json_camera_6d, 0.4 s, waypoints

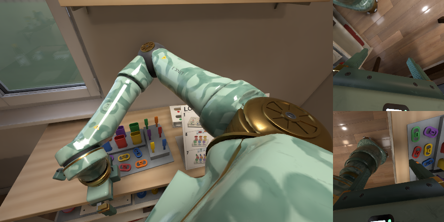R -172 245 418, 0 73 68, -30 -65 70, 110. L -470 640 217, 0 73 68, -58 55 -60, 110. Base. Head -54 43. Camera 1416, 0 -73 -68
{"right": {"position": [-0.172, 0.245, 0.418], "rotation": [-0.954, 0.206, -0.219, -0.301, -0.652, 0.696], "gripper": 0.110}, "left": {"position": [-0.470, 0.640, 0.217], "rotation": [0.812, 0.396, -0.429, -0.584, 0.551, -0.596], "gripper": 0.110}, "base": [0.000, 0.000, 0.000], "head": [-0.946, 0.746]}

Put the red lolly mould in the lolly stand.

{"right": {"position": [-0.190, 0.182, 0.482], "rotation": [-0.954, 0.205, -0.218, -0.299, -0.653, 0.696], "gripper": 0.070}, "left": {"position": [-0.471, 0.640, 0.218], "rotation": [0.812, 0.396, -0.429, -0.584, 0.550, -0.597], "gripper": 0.110}, "base": [0.000, 0.000, 0.001], "head": [-0.932, 0.750]}
